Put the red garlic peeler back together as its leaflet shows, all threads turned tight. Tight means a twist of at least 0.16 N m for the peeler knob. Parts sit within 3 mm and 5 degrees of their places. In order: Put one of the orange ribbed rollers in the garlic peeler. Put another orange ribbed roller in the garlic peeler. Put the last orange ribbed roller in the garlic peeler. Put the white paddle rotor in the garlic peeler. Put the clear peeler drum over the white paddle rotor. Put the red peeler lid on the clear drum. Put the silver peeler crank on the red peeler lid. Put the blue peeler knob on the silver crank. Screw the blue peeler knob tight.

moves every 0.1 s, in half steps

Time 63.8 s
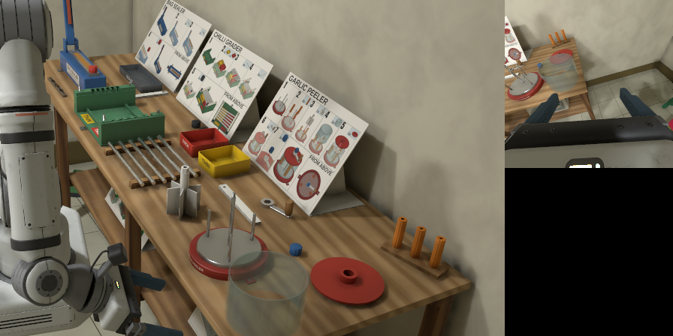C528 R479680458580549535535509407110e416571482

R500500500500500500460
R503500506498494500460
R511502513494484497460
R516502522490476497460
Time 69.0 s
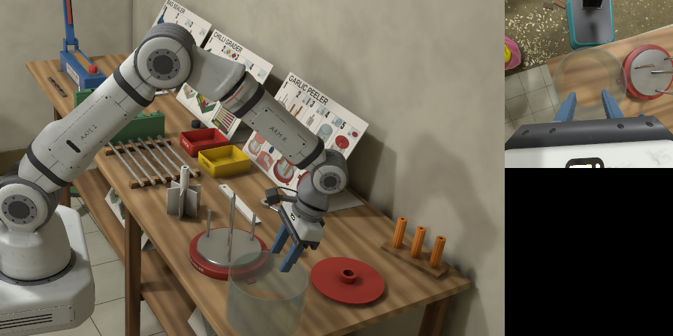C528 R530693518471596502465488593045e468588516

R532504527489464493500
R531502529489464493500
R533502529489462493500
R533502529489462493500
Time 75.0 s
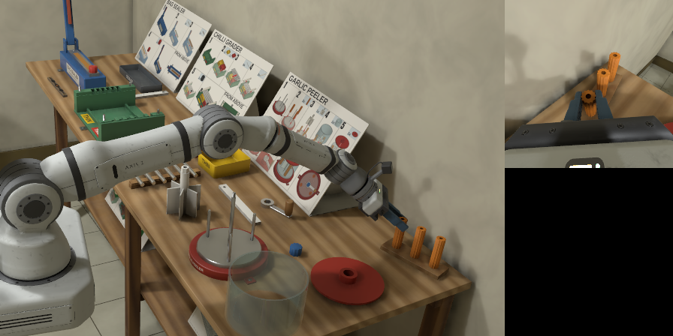C528 R616710590581557485482500402022e490643561

hold
R500500500
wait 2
R500484500
R500466500
R500450500
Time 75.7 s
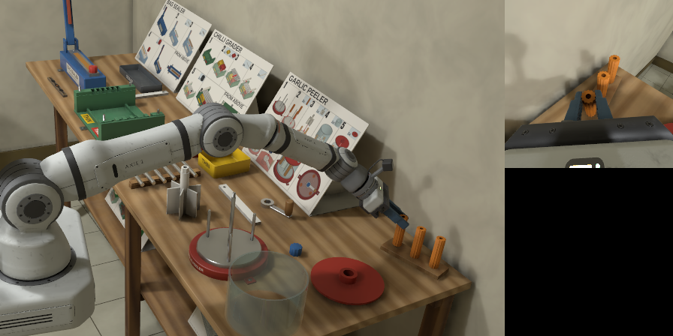C528 R616707591581557485482500402022e490641561

R498446500
R486446501500504502500
R470448501500508502500
R442456503498512504500
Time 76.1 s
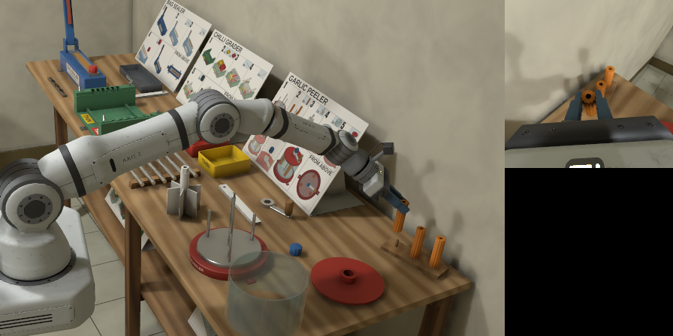C528 R613696591580558483480500402022e487632561

R418468501496516504500
R398476497496518504500
R388480496498518504500
R384482495498516504500
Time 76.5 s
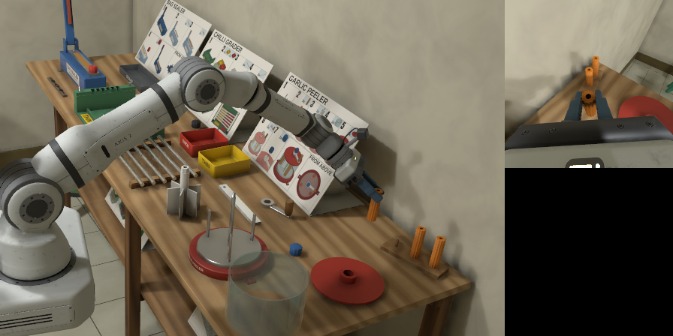C528 R593690591576559474469498405022e477615563

R384482495498516502500
R384484493498514502500
R384484491500512502500
R385486487500512500500
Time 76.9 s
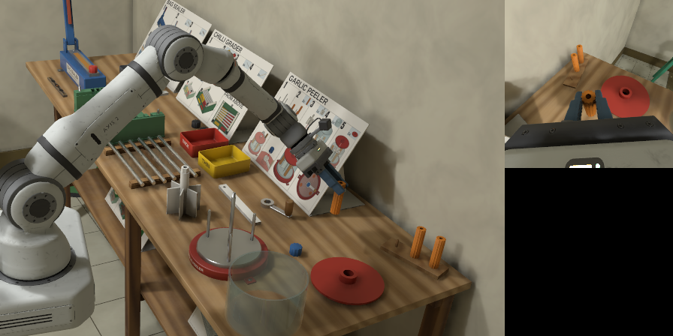C528 R569687590573559467461497408022e464600564

R385486485500512498500
R387488486500510498500
R387488486500508498500
R385488482500508498500
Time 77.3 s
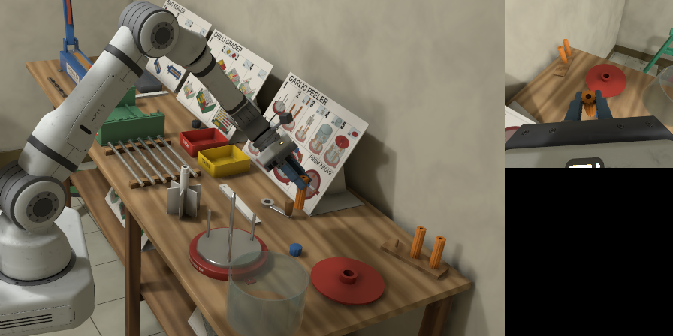C528 R545684587572558462455498411022e451589562

R387488480500508498500
R400492479500508498500
R413496480
R435498484502504500500
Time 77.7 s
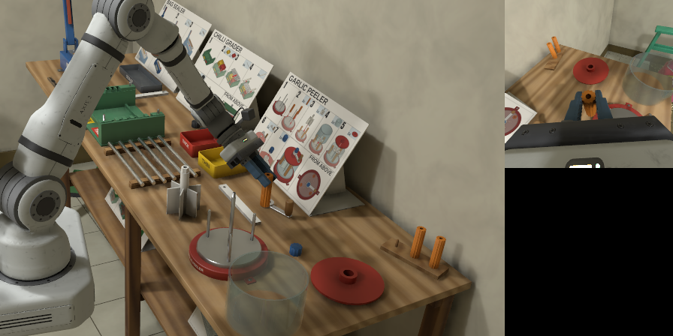C528 R524683583572557459451500413022e440581560

R455498488502504500500
R476500494
hold
hold
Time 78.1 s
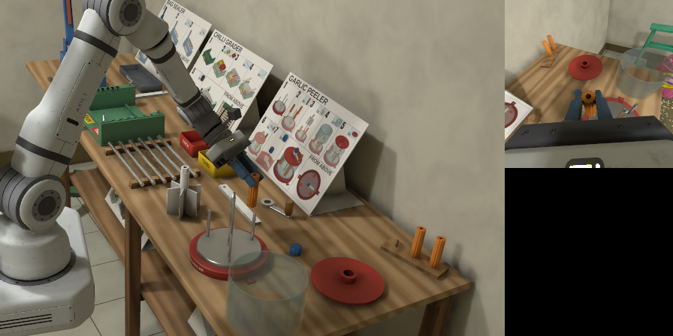C528 R518682582571557459449500414022e437580558

hold
R504502498492500497500
R506504497486500497500
R506508497482500494500
